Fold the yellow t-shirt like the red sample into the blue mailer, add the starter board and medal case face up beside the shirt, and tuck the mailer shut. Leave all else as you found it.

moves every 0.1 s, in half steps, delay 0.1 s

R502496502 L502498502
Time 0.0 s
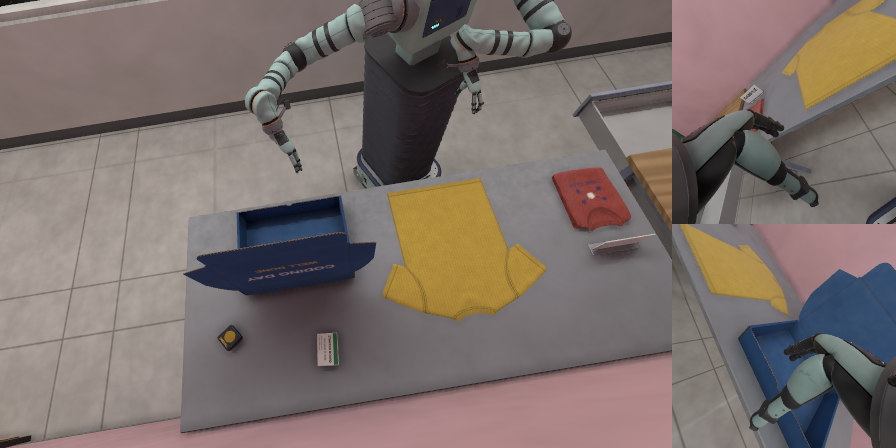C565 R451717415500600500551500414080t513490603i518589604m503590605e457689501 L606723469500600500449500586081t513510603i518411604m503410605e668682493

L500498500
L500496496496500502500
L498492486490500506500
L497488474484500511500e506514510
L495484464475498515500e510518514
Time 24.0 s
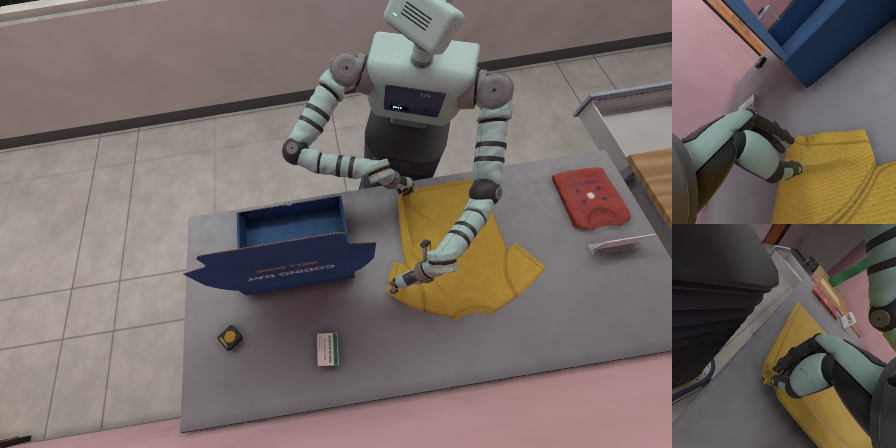C565 R546760402501600500600499504000t513535603i519547605m504548605e454715422 L535757314500600500594500535035t511484605i521437608m501436608e604722377

L502504506500506500500
L502506506500506502500
L504506506500506500500t500500501
L504508506500506500500t500499501i499501500m501500500
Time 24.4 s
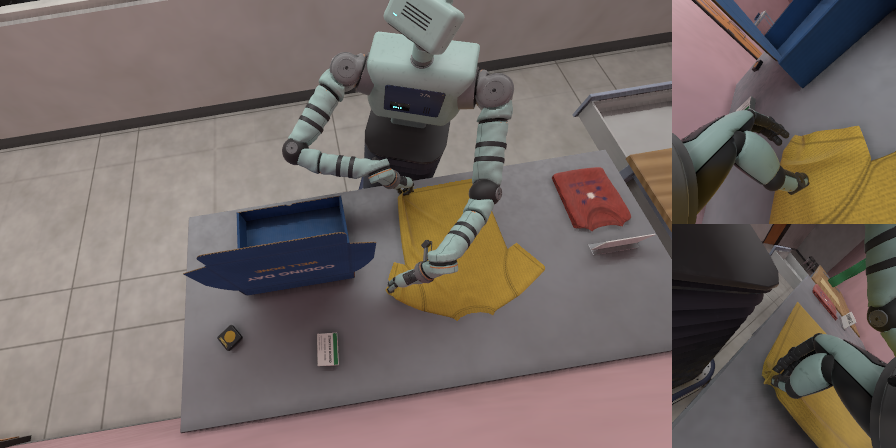C565 R546760402501600500600499504000t513535603i519547605m504548605e454715422 L536758315499600500595501532054t512494604i519428606m503428606e604723377

L504508506500504500500
L502508506500504500500i499501499
L502506504500504500500
L502506504
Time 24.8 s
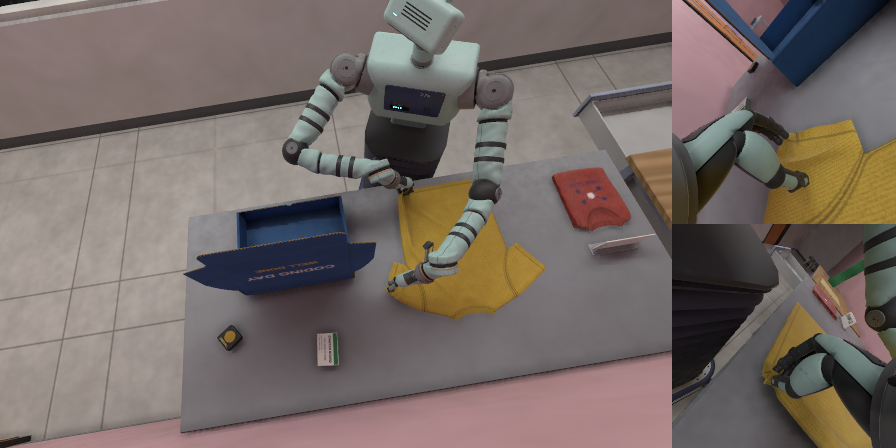C565 R546760402500600500600500504000t513535603i519547605m504548605e454715422 L536761316499600500596501528052t512493604i518429606m504428606e604723378

L500508504
L500508502
L502504502
L502502504
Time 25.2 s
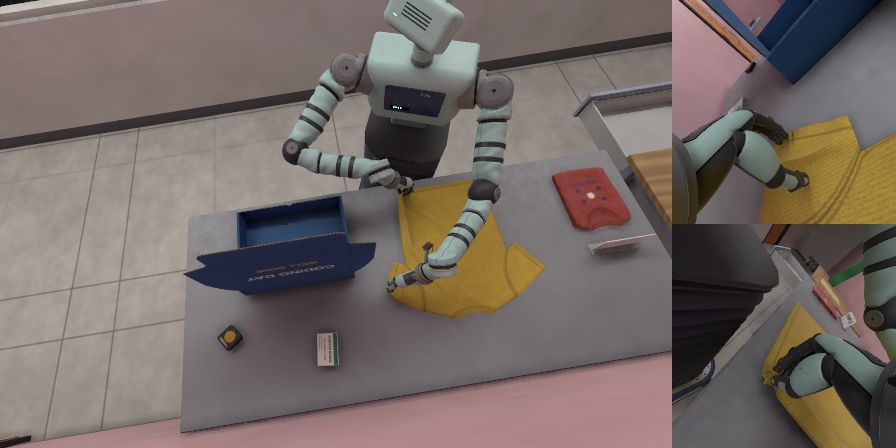C565 R546760402500600500600500504000t513535603i519547605m504548605e454715422 L536763316499600500596501527052t512493605i518429605m504428606e603724378

L500502504
L500502502
L502502502
L502502502
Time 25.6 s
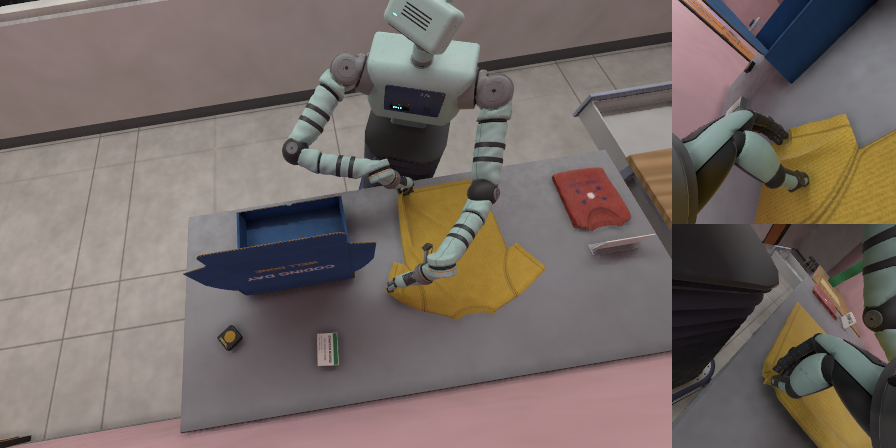C565 R546760402500600500600500504000t513535603i519547605m504548605e454715422 L536765316499600500596501527052t512493605i518429605m504428606e603724378

hold
R502498502
Lm500500499
hold
Li500501501m500501500
Lt500496500i500504500
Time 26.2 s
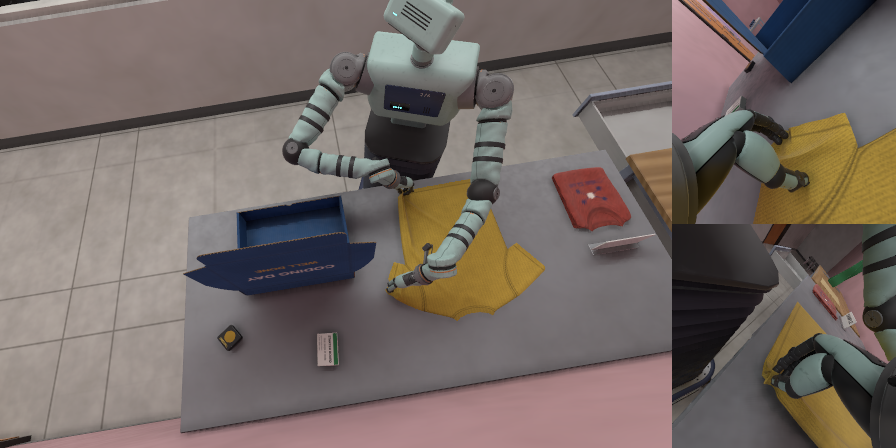C565 R546760402500600500600500504000t513535603i519547605m504548605e454715422 L536765316499600500596501527052t512493605i518429605m504428605e603725378

Lt501487499i500509500m500504500
Lt502478497i500515498m500507499
Lt502478496i500515498m500509499
Lt501485497m500509499
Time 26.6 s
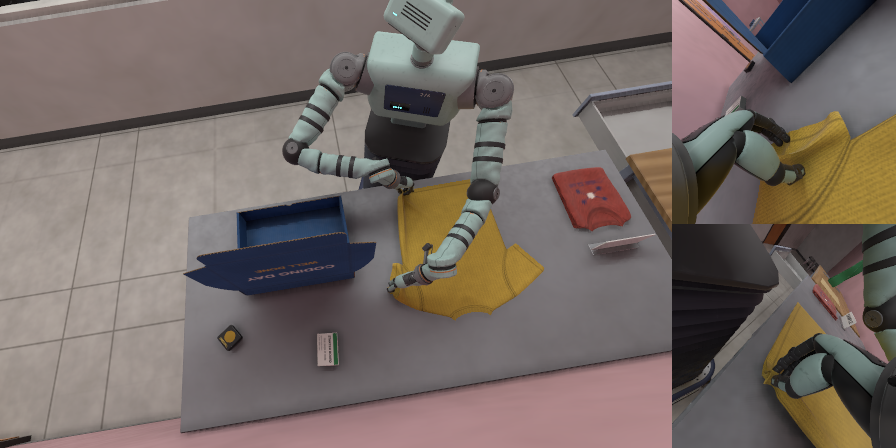C565 R546760402500600500600500504000t513535603i519547605m504548605e454715422 L536765316499600500596501527031t514480603i518439605m504433604e603724378

Lt500495500m500507500
Lt499502501i500501500m500503500
Lt499509502i500495501m500498501
Lt499514502i500490502m500495501
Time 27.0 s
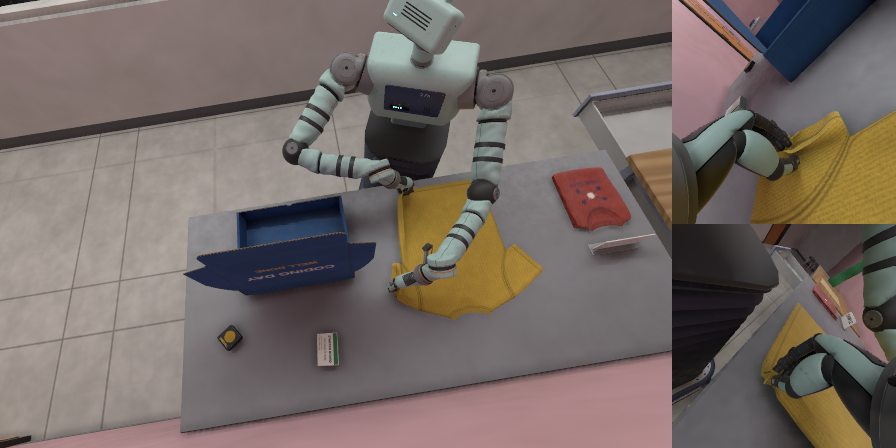C565 R546760402501600500600499504000t513535603i519547605m504548605e454715422 L536765316499600500596501527016t514472602i518446603m504441604e603725378

Lt499514502i500489502m500494501
Lt499513501i500490501m500494501
Lt499510501i500492501
Li500494500m499497501
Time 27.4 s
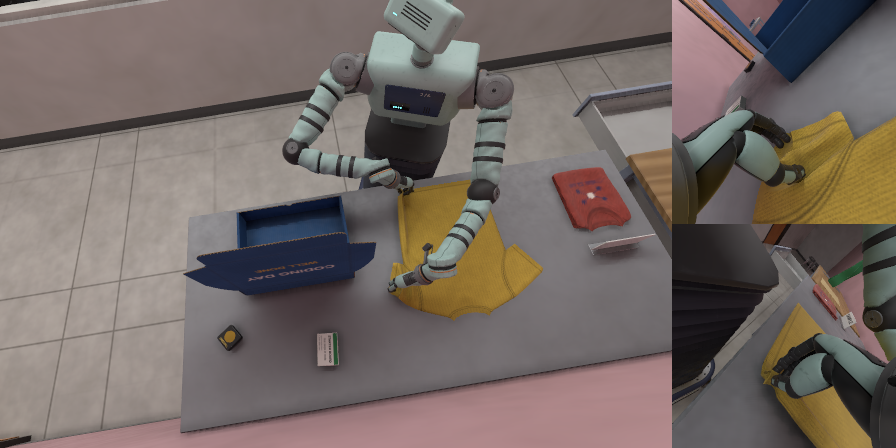C565 R546760402500600500600500504000t513535603i519547605m504548605e454715422 L536765316499600500596501527039t513486604i518435605m504435605e603724378

Lt500502500i500497500
Lt501494500i500502500m500501500
L502500504t501483498i500510499m500505499
L504500504t502473494i500517497m500508498
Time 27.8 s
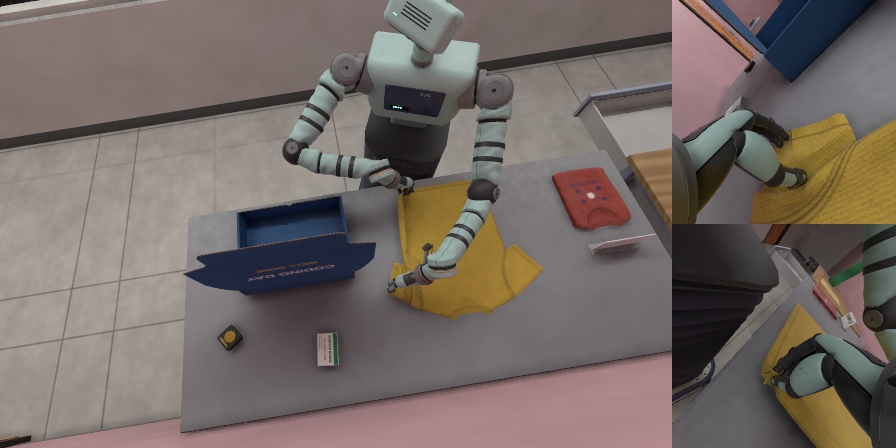C565 R546760402500600500600500504000t513535603i519547605m504548605e454715422 L536765316499600500596501527042t512488605i517433605m503434605e603724378

Lt503469490i500521495m500511497
L504498504t503475490i500518495m500511497
L504498504t501489496i500509498m500508499
L504496504t500496499i499506499
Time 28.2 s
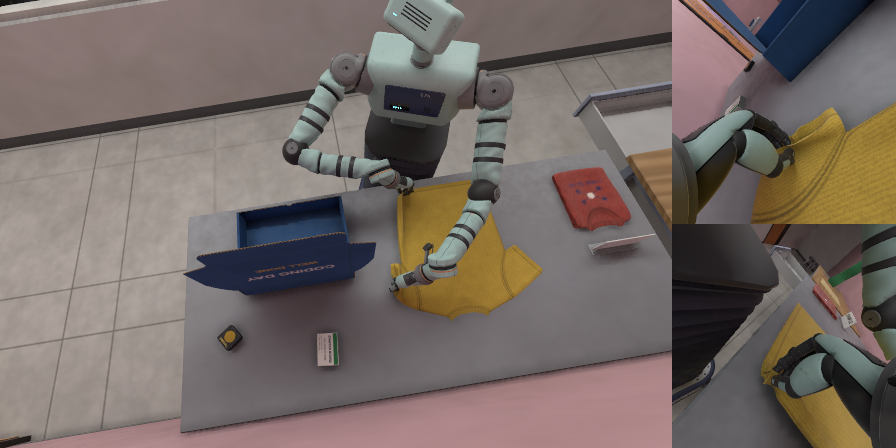C565 R546760402501600500600499504000t513535603i519547605m504548605e454715422 L537765316500600500596501527001t514461599i518450603m503446602e604725378

L504496504t500500501i499503499m500501501
L506498504t500501502i499503500
Lt500504502i500502500m500500501
L504496502t500502502
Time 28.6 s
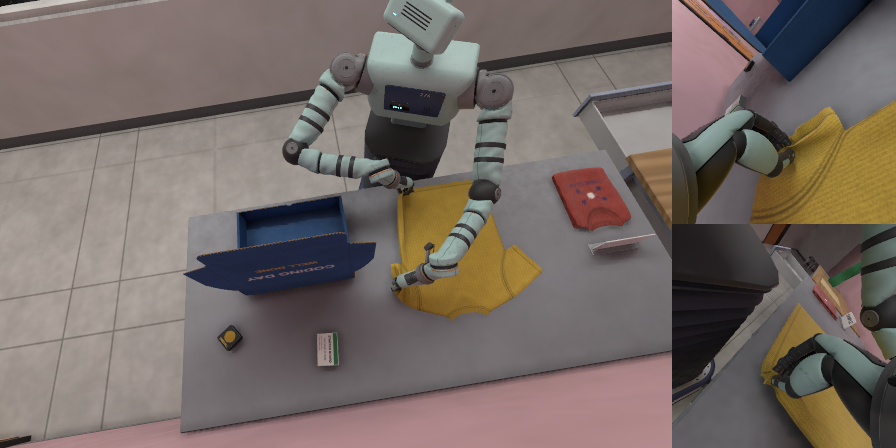C565 R546760402501600500600499504000t513535603i519547605m504548605e454715422 L538765316499600500596501527001t514463600i517450604m503448603e605726379

L504498502t500503501
L504498504t500496499i500504499m500503500
L506498504t501491497i500507498m500504499
Lt502483492i500512495m501507498
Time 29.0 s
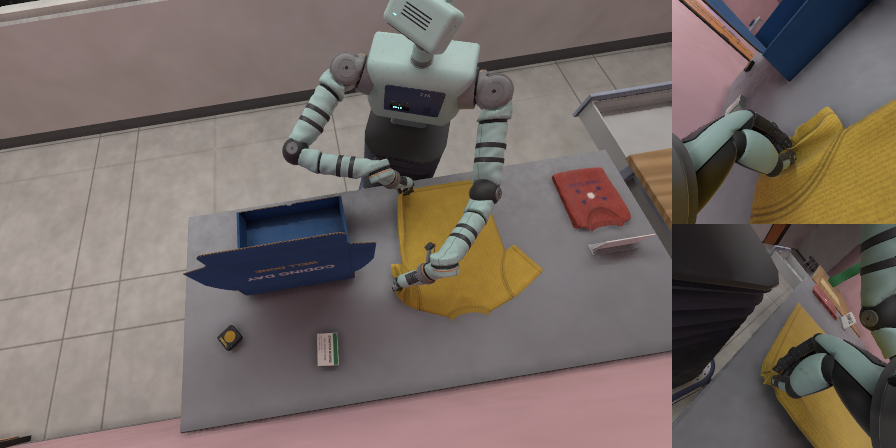C565 R546760402501600500600499504000t513535603i519547605m504548605e454715422 L539765316499600500596501527001t513464601i517451604m503449604e605726379

L504498504t503481491i499514494m501507498
L504498504t503481490i499515494
L506498504i499516493m500506498
Lt503481490i500517493
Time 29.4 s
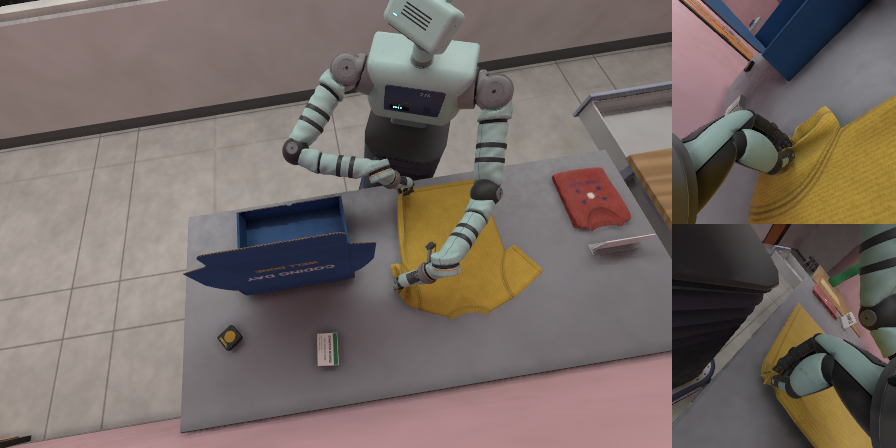C565 R546760402501600500600499504000t513535603i519547605m504548605e454715422 L539765317499600500596501527000t513461601i517451604m504452603e606726379

L504498502
Lt503481490m500507497
Lt503481490
hold
Lt503481489
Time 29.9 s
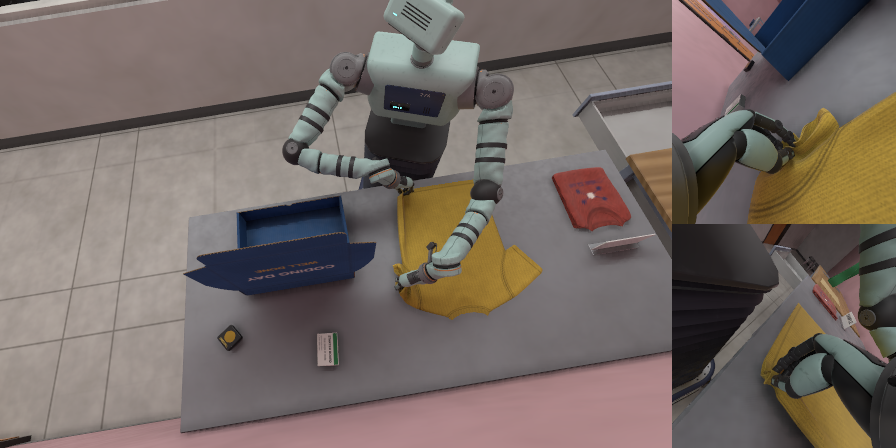C565 R546760402500600500600500504000t513535603i519547605m504548605e454715422 L540765317499600500596501527000t514460601i524454604m503453604e607726379

Li493514494m501508497
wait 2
Lt503480489i493514493
hold
Li493514493
Lt503479488m499508496
hold
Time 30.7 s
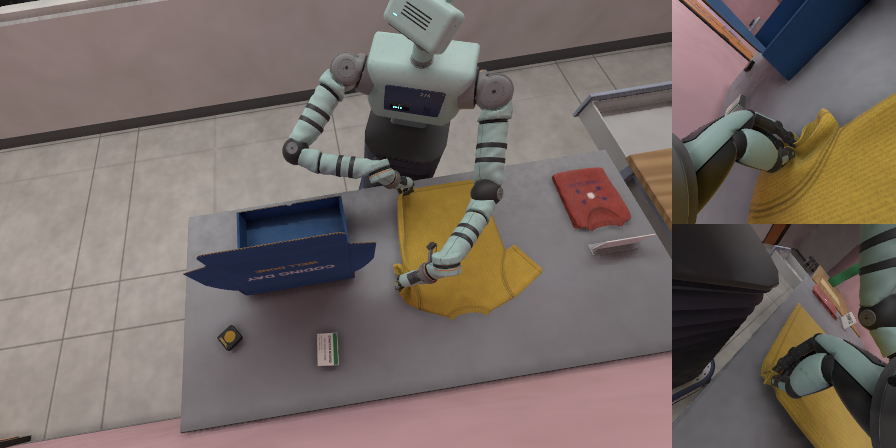C565 R546760402500600500600500504000t513535603i519547605m504548605e454715422 L540765317499600500596501527000t513460601i522455604m504454604e607726379

Li495516492
Lm501508496
hold
Li498517492
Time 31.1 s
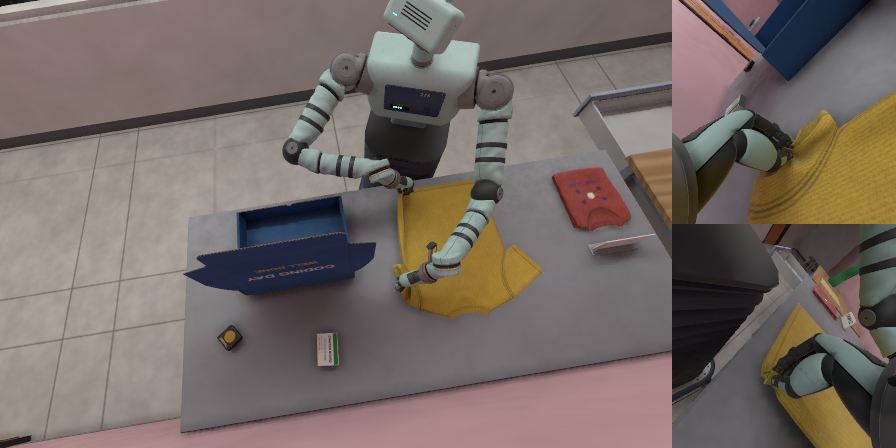C565 R546760402500600500600500504000t513535603i519547605m504548605e454715422 L540765317499600500596501527000t510459601i518454604m502454604e607726379

Lt506480489
hold
hold
hold
hold
Lt505479488i498518491
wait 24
R500496502500498502500 L502494502
L502488502500502502500
R502496502500500502500 L504482502
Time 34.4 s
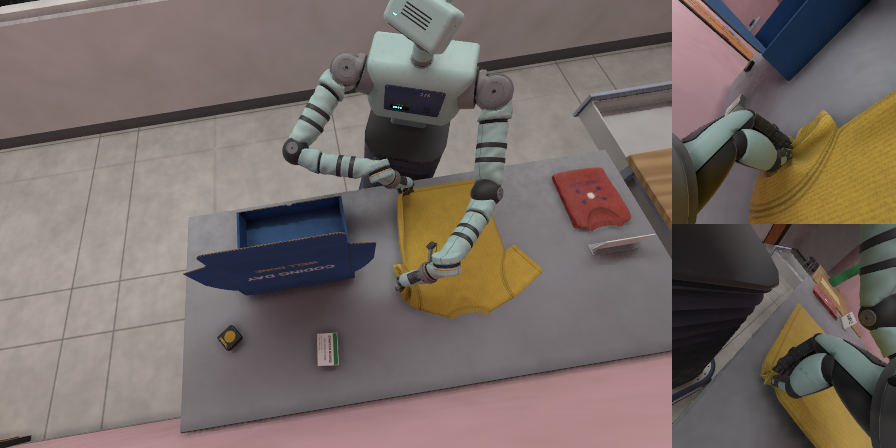C565 R546760402500600500600500505000t513535603i519547605m504548605e455714421 L540765317500600500596501527000t510459601i517454605m503453604e607726379

R504496502500500504500 L506476504498502504500
R504494504500498504500 L508472504498502504500
R506494504500498504500 L510470504500502504500
R506492502500498504500 L512470504500504504500
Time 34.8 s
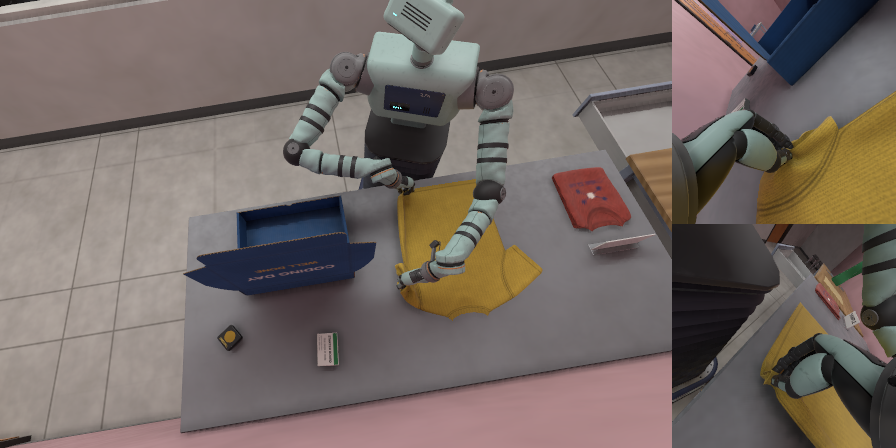C565 R547760402498600500600502505000t513535603i519547605m504548605e456713420 L541761317497600499597503525000t510459601i517454605m503453604e609726379

R504492502500498504500 L512472504
R504494502500500506500 L514472504498502504500
R506494502498500506500 L516470505498502506500
R508492502498498506500 L520470505500504508500
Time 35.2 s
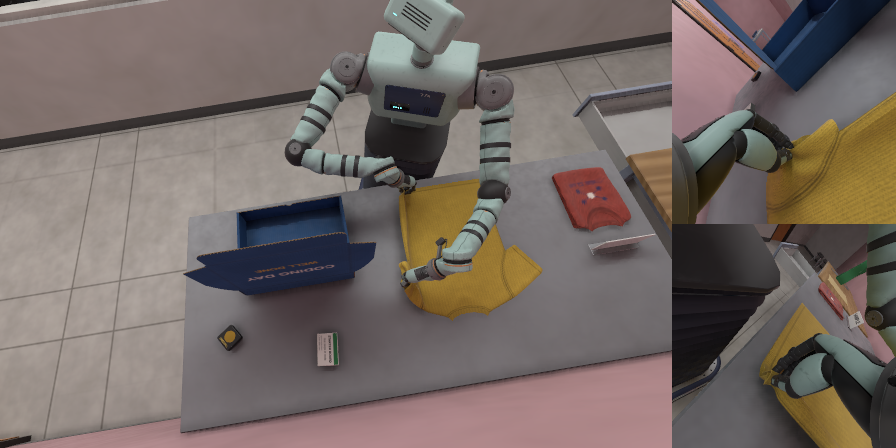C565 R548759402494600500600506506000t513535603i519547605m504548605e458711418 L543755317494600498597506524000t510459601i517454605m503453604e613726378

R508492504500498508500 L524472505500504508500
R508492504500498508500 L526474505498502506500
R510492502500500506500 L528474505498502506500
R510492502500500508500 L528478505500504508500
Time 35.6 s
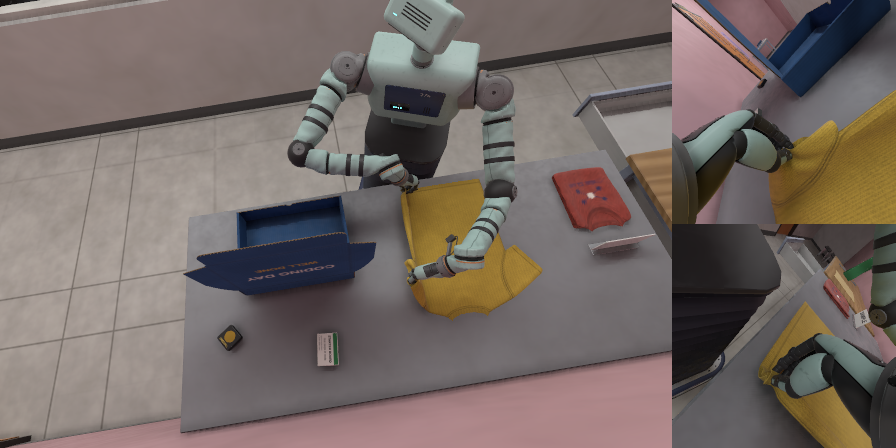C565 R549758402489599499599511508000t513535603i519547605m504548605e461708415 L548749318489599497597511521000t510459601i517454605m503453604e618726379

R510494504500498508500 L528482505500504508500
R510494504498498508500 L530482505500502508500
R510494504498498508500 L530484505500502508500
R510494502500498508500 L532486505498504508500
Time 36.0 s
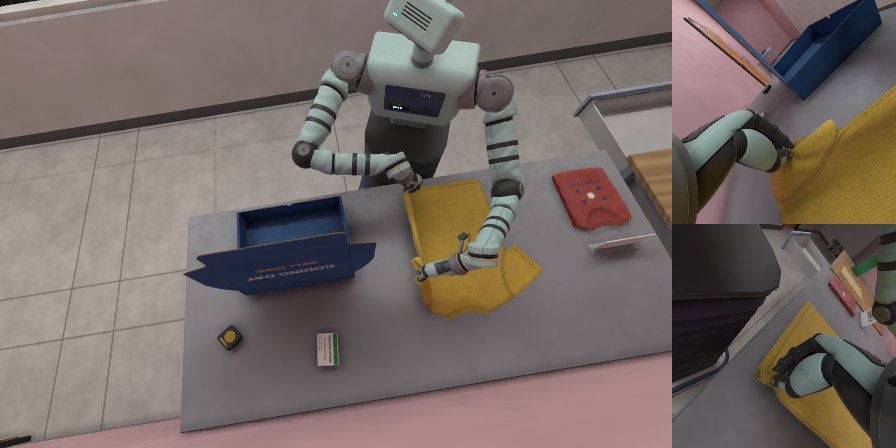C565 R551757402483599498598517508000t513535603i519547605m504548605e465706412 L554746319483598497597517519000t510459601i517454605m503453604e624727380

R512494504500498508500 L534488507498504508500
R512496504498500508500 L534492507500502508500
R512498504500500510500 L534496505500502510500
R514498502500498510500 L534500505498504510500
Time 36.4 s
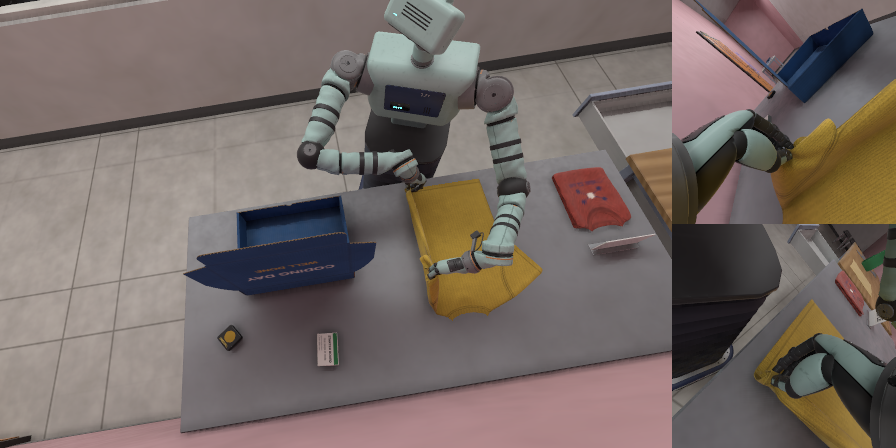C565 R554756403477597498597523509000t513535603i519547605m504548605e470703408 L561744319477597496596524517000t510459601i517454604m503453604e630728382

R514500502498498510500 L534506507498504510500
R514502502498498510500 L536512507500502510500
R514502504498498510500 L536516507500502512500e509520518
R514502504498500512500 L534518507498504512500e505520518
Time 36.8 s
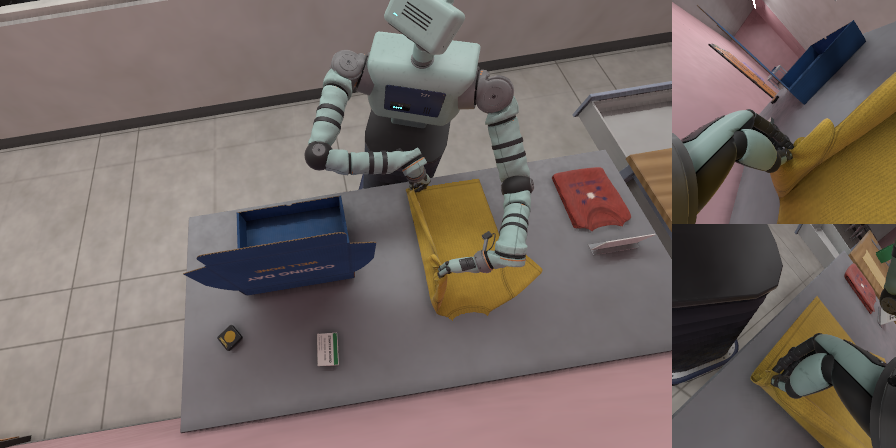C565 R557757403469595497595531510000t513535603i519547605m504548605e476700405 L569745320469595495594531514000t510459601i517454604m503453604e635731386

R512504504500500512500 L532518505498504510500e507516516
R512504504500498510500 L532520505500502508500
R512504504498498508500 L530522505500502508500
R512506502498498508500 L528522505498502508500
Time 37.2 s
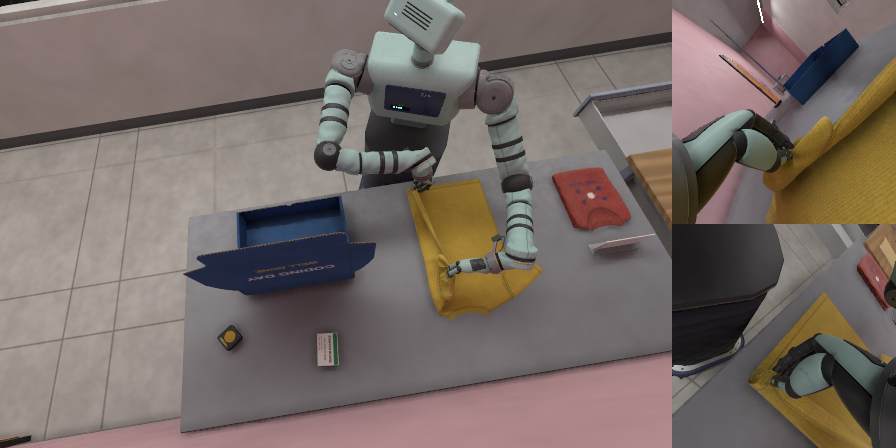C565 R559758403461592496591539511000t513535603i519547605m504547605e484698403 L577750321461592495591539512000t510459601i517454604m503453604e637735390

R512508504500498506500 L526524507500504508500
R510506504498498506500 L524526507500504506500
R508506504498500506500 L520524505500502506500
R506506504500500506500 L516518505
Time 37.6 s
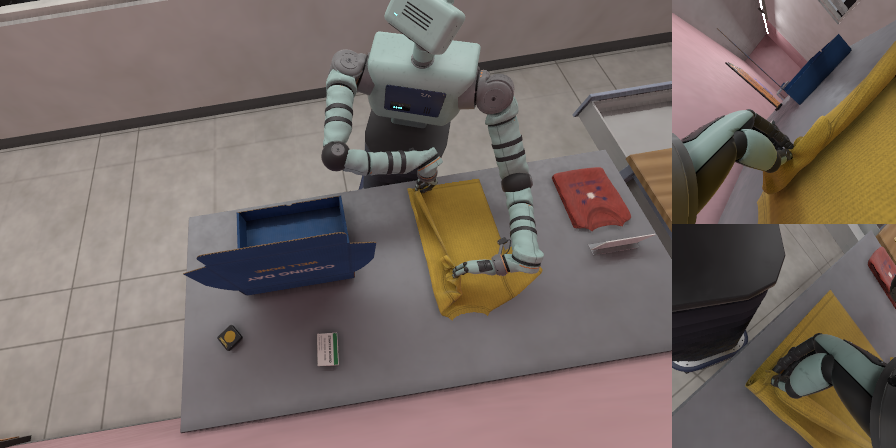C565 R562760403456590494589544512000t513535603i519547605m504547605e489697402 L582756322456589495589545509000t510460601i517454604m503453604e639738393

R504504502 L510512504500500502500
L504506502498500502500
hold
hold
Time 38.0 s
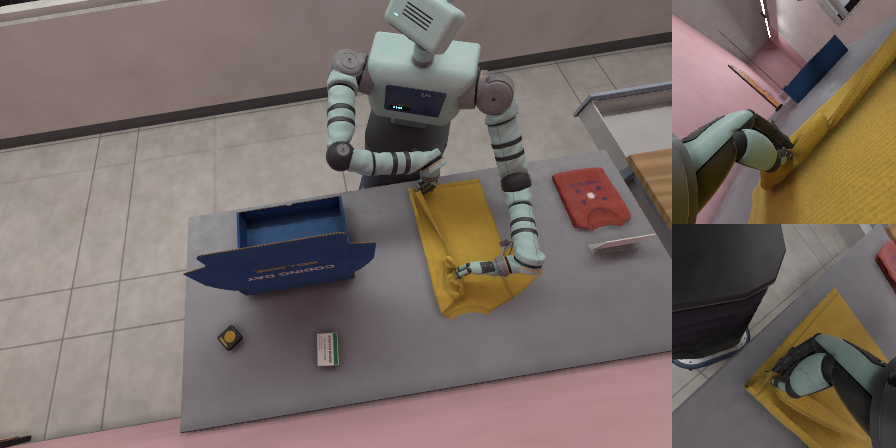C565 R563761404454588494588547512000t513535603i519547605m504547605e492697402 L585760322453588495588547509000t510460601i517454604m503453605e639739394

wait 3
L498494504
hold
hold
L498496504
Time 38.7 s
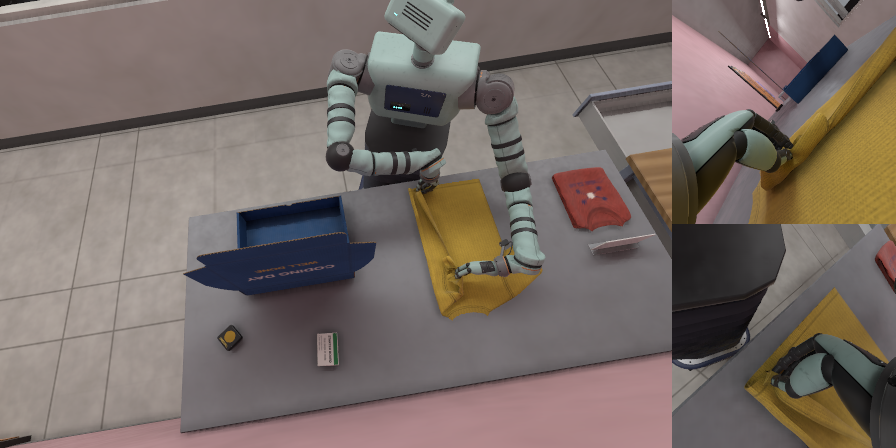C565 R563761404454588494588547512000t513535603i519547605m504547605e492697402 L585760322453588495588547509000t510460601i517454604m503453605e639739395

hold
Lt506480489
R500496502t502516492i498488494m499495497 L500496502t505489494i500510495m501503497
R502496504t500498499i499502499m499506499 L502494502t503509501i501495500m501492500
R502496504t500485501i499512500m499512500 Lt503523503i501485501m501487501
R502496502t500482502i500514501m500513501 L502494504t503526503i500483501m501485501
R502496502t500482502i500513501 L504494504m500490501
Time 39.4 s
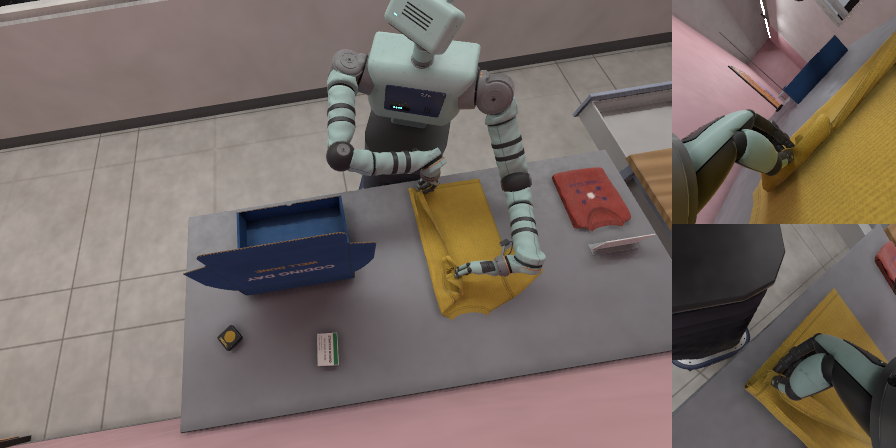C565 R563761404454588494588547512006t513533603i518550605m503552604e492697402 L585759322453588495588547509006t512466602i518449605m503447604e639739395

R502496502t500492501i500505500m500504500 Lt500509501i500495500
R504494502t500498500 L502496502t500502500m500499500
Ri500499500 L504494502
R502496504 Lt500499500
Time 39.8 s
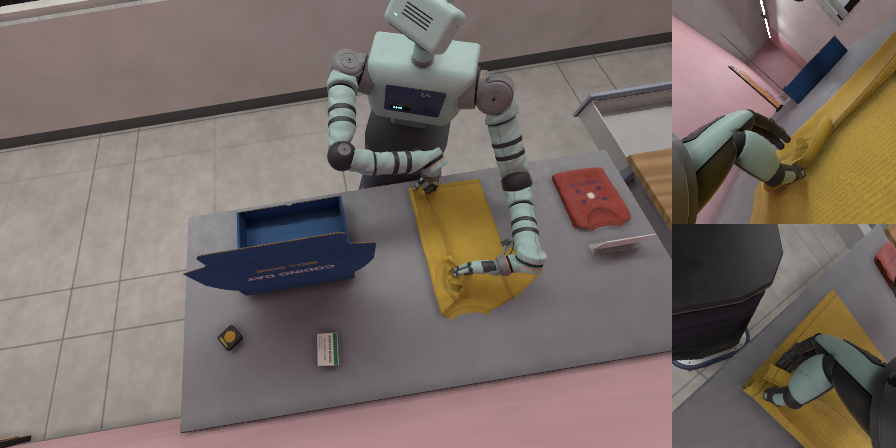C565 R564761404454588494588547512031t513517605i518561605m503561605e493697401 L586759322453588495588547509036t513485604i518437605m503437605e639739395

R502496504 L502494504
R502496502 L502494504
R502496502 L502494504
R502496504 L502496502
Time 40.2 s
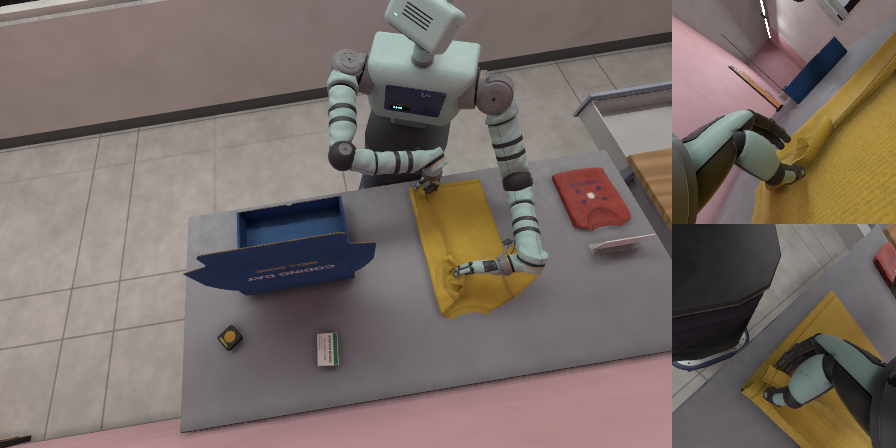C565 R565760404454588494588547512030t513518604i518561606m503561605e494696401 L587759322453588495588547509035t513484604i518437605m504437605e640739395

hold
hold
hold
R498496502500500496500t500494500i500506500m500506500 L498494504500500496500t500506500i500495500m500494500
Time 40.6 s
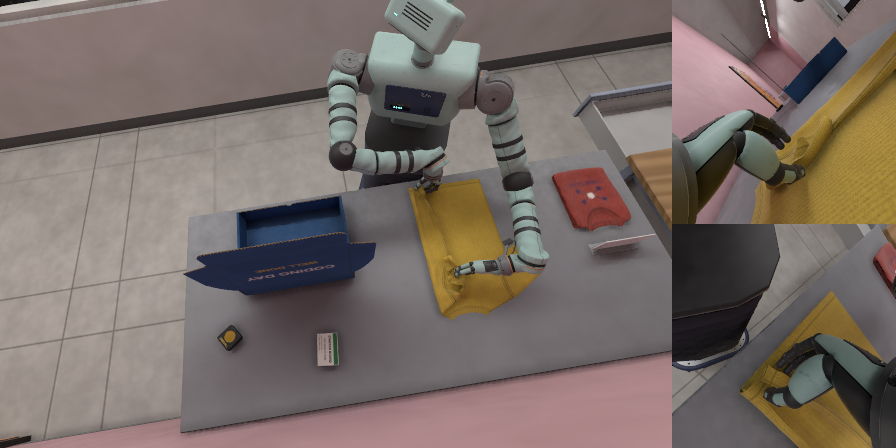C565 R565760404454588494588547512030t513518604i518561606m503561605e494696401 L587759322453588495588547509035t513484604i518437605m504437605e640738395

R498494502500500492500t500492500i500508500m500508500e482518505 L496492506500500490500t500509500i500491500m500491500
R498494502500500486500 L494490506502500486500i500492500
R498496502503500480500t500496500 L494490506503500482500
R498496504503500478500 L492490508501500478500
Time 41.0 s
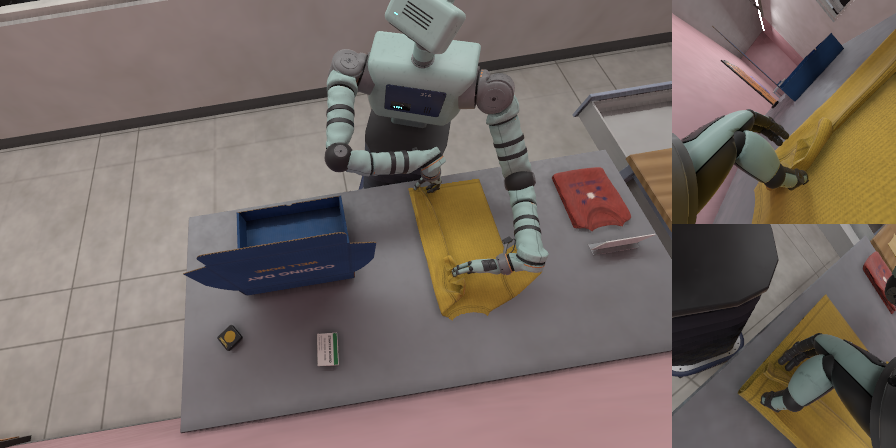C565 R566760404461592495591539512044t513511604i518568606m503568605e491699402 L587758323460592496591540509050t513492604i518429605m503429605e641737394

R498496502503500476500 L492490506501500474500
R498496502503500474500 L490492506503500474500
R496496504503500474500 L490494506503500474500
R494498504503500476500 L488496506503500474500
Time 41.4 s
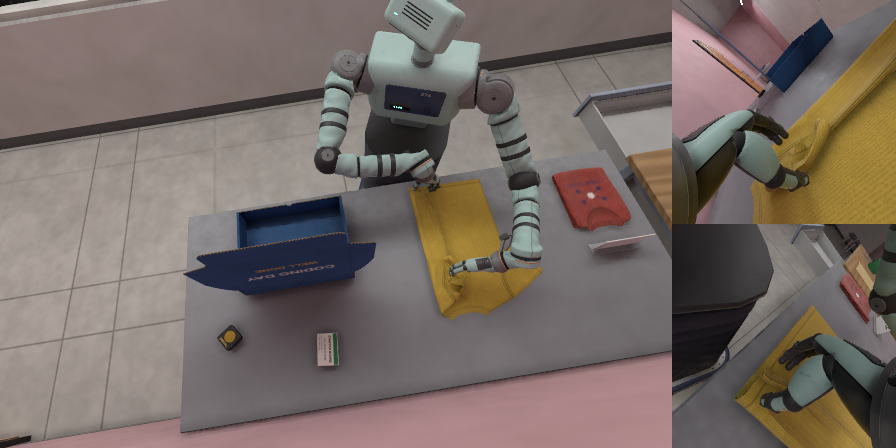C565 R566760404479598497597521513046t513510604i518569606m503569605e482706405 L586757324478598498597522510052t513493604i518428605m503428605e642733392

R494500502503500476500 L486498506503500474500
R494504502503500478500 L484502505503502474500
R496504502503500478500 L482502503503502476500
R496502502503500476500 L484502501501500476500
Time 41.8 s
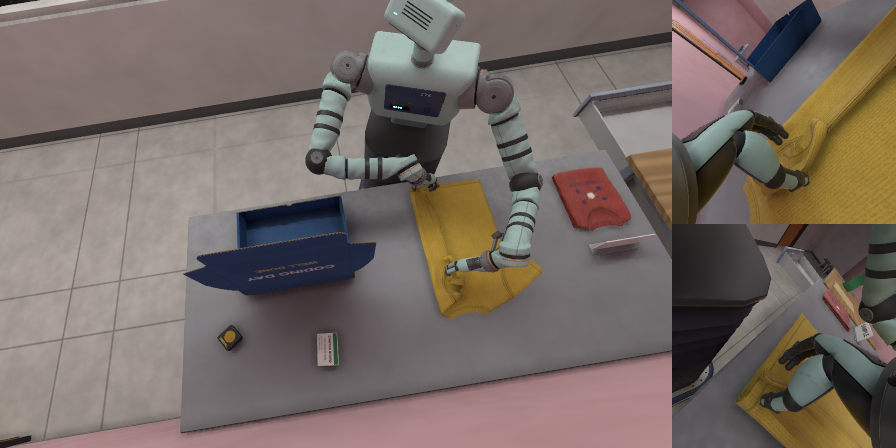C565 R566760404496600499599504513046t513510604i518569606m503569605e474714411 L583758324498600500600502510052t513493604i518428605m503428605e641729388

R496502502503500476500 L486502504501500474500
R496502502503500480500 L492500504503500478500
R500498502503500484500 L498498504503500482500
R504496502500500486500 L504498504501500484500
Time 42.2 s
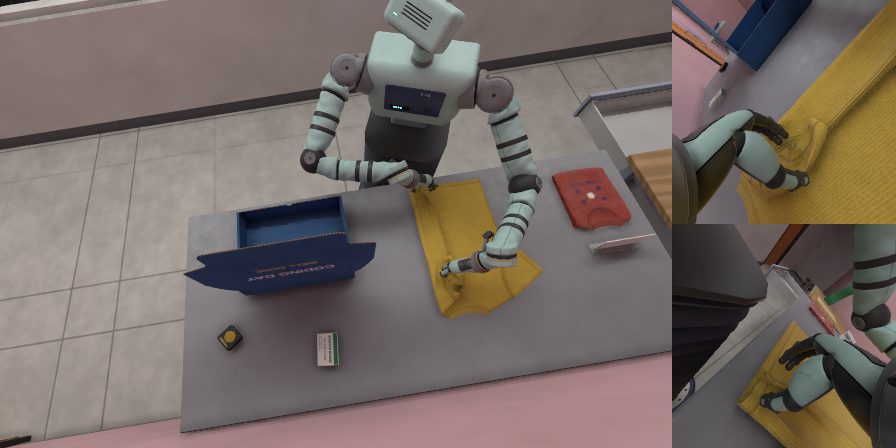C565 R566761404512599502598488513046t513510604i518569606m503569605e468722417 L582759324515599502598485509052t513493604i518428605m503428605e637726383

R506496502500500486500 L510498504500500486500
R508496504502500486500 L512498504500500486500
R510496504502500486500 L514496502500500486500
R510498504500500488500 L516496505500500488500
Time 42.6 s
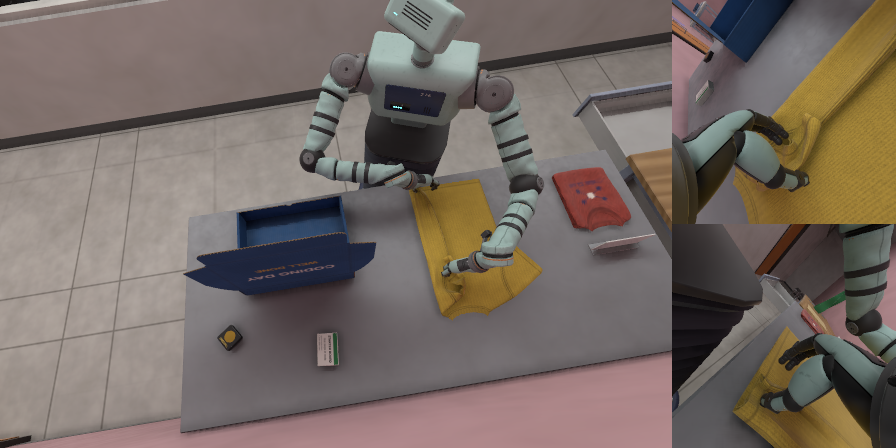C565 R568761404522597504597477513046t513510604i518569606m503569605e467726420 L584760325526596502596474509052t513493604i518428605m503428605e637723382

R510498504500500490500 L518496505500500492500
R512496504500500494500 L522496505500500496500
R512496504500500496500 L526498505502500496500
R512498504 L528498505e508504504
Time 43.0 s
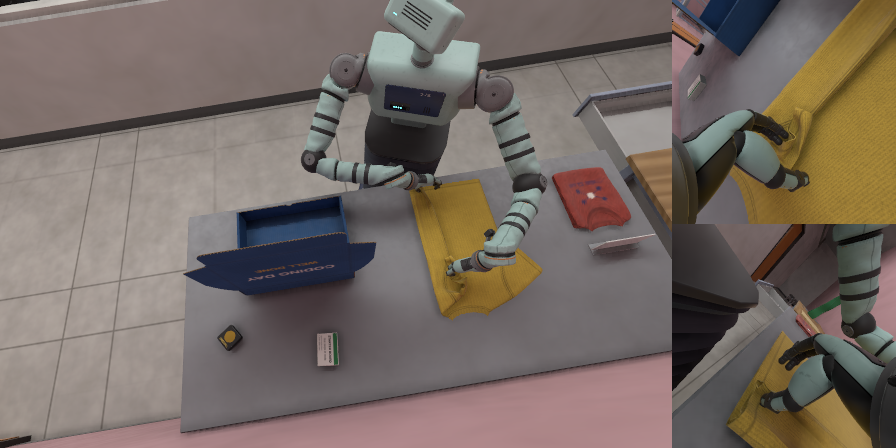C565 R570760405528596504595471513046t513510604i518569606m503569605e468729422 L589759325531595503594469509052t513493604i518428605m503428605e639722382

R514498504500500498500 L530496503500500498500
R514496504500500498500 L530496503500500498500
R512496504500500498500 L530496503500500496500
R512498504 L528496503
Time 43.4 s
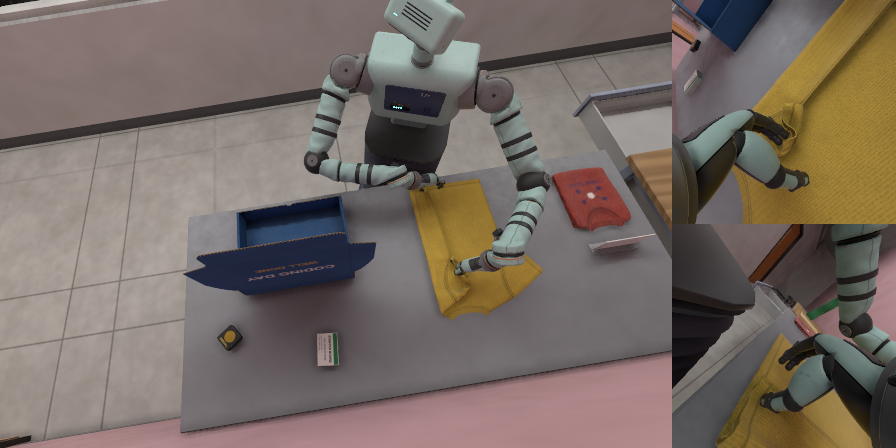C565 R573760405530595504594470513046t513510604i518569606m503569605e470730422 L596760326533594504594467509052t513493604i518428605m503428605e642722383

R512498504 L528496503
R510498504 L530496503
R510498504 L530498503
R512498504 L528498503
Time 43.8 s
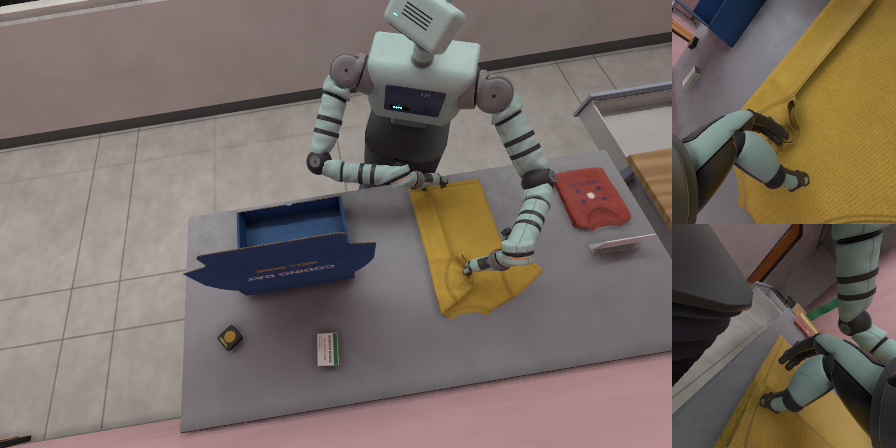C565 R576761406530595504594469513046t513510604i518569606m503569605e472731421 L602760326534594503594466509052t513493604i518428605m503428605e646721385

R512496504 L528496503
R512496504 L528496503500500502500
R512496504498500502500 L528496503
R512496504 L530496501500500502500
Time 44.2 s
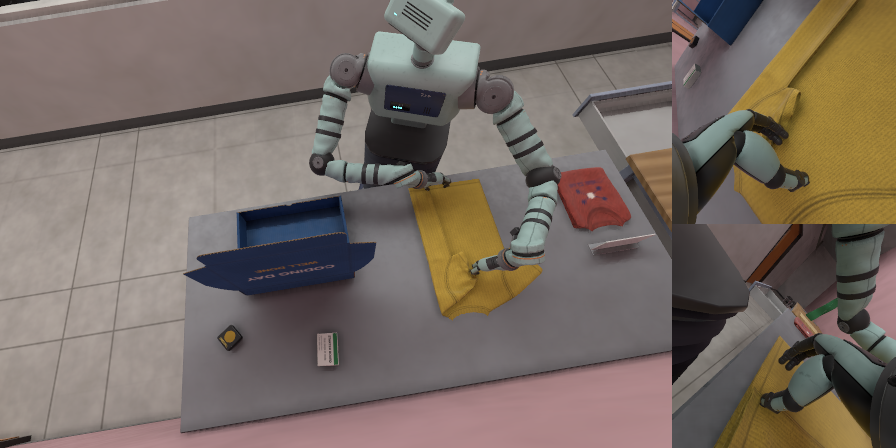C565 R579761406530595504594470513046t513510604i518569606m503569605e474731420 L609760326533594503594467509052t513493604i518428605m503428605e650721387

R512496504500500502500 L530496501500500502500
R514496504500500504500 L528496503498500502500
R514496504500500504500 L526494503498500504500
R516492505498500506500 L526494503500498508500
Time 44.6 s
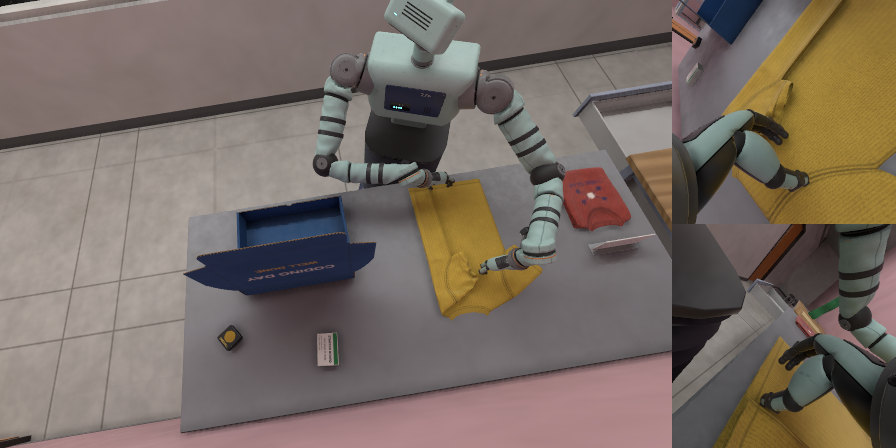C565 R582760406527596504595472513046t513510604i518569606m503569605e478730418 L615759326531595503595469509052t513493604i518428605m503428605e653720389

R518488505498502510500 L526490503500498512500
R520484505500500510500 L526484503498498514500
R522480505498500510500 L526480503498496514500
R522478507498500510500 L522478505500496512500
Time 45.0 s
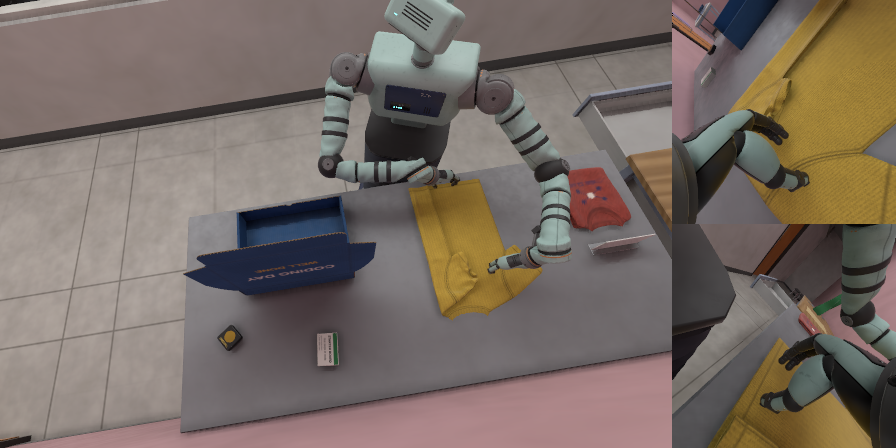C565 R586758407521598503597479513046t513510604i518569606m503569605e483727414 L621758326522598502597478511052t513493604i518428605m503428605e657720392

R518478507498500510500 L518478505500498510500
R514480504500500508500 L514480502498498508500
R510486502500500504500 L510486502498498506500
R506490502 L504490502500500504500
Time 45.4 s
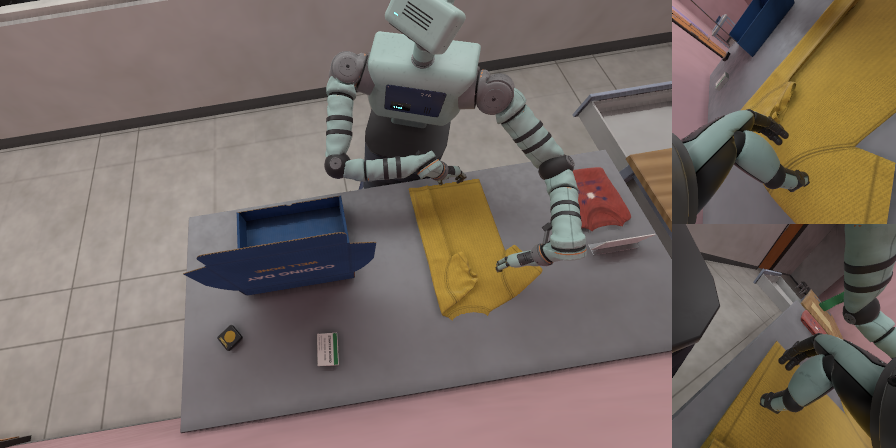C565 R590755407514599502598486513046t513510604i518569606m503569605e489721410 L625754326514599502598485513052t513493604i518428605m503428605e661719394

hold
hold
hold
R508498504500500502500t500505500i500495500m500495500 L506496502t500498500i500501500
R518498507 L516496503500502502500t500490500i500506500m500503500
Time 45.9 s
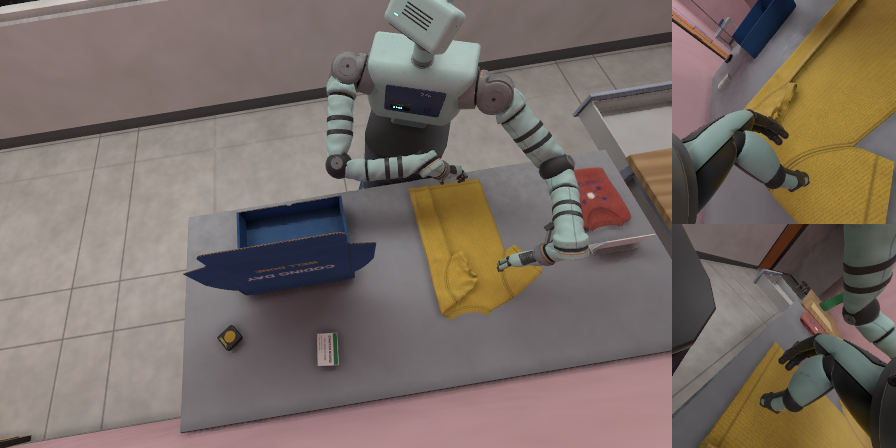C565 R590754407514599502598486513046t513510604i518569606m503569605e490720409 L625754326513599502598487513052t513493604i518428605m503428605e661718395

R528498507498502504500e532502499 L524498503500504504500t500497500i500502500m500502500
R536498507498504504500t500508499i500496499e540502497 L530500501500506506500t500493500i500504500m500503500
R542500507500504504500t500501500i500499500 L536502501498506506500t500502500i500501500m500502500
R542504507500504504500 L536504501498506506500
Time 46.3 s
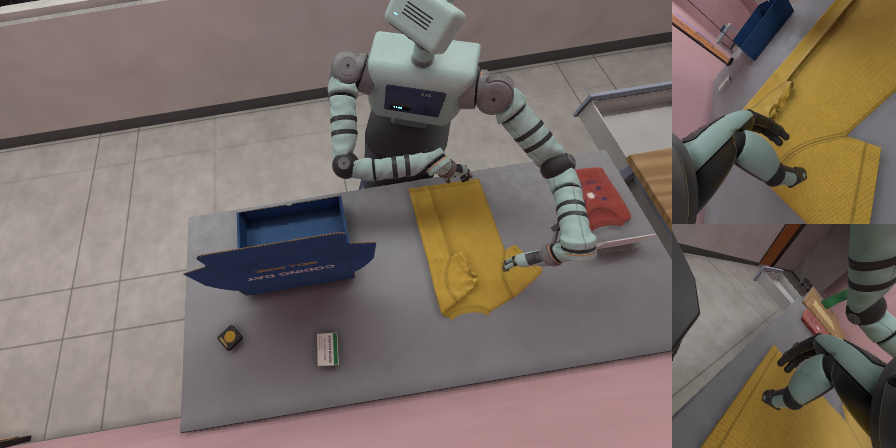C565 R596754408511599501599489512036t513515604i518563605m503564605e496720409 L630754326510599502599490510044t513488605i518432605m504430605e662718395

R542504509498504506500 L534504501500506506500
R542504509498504506500e548480496 L532506503500508506500t500501500
R540506509498502504500e544468491 L530506505500508506500
R536510509500502504500e542464493 L528510505500506506500
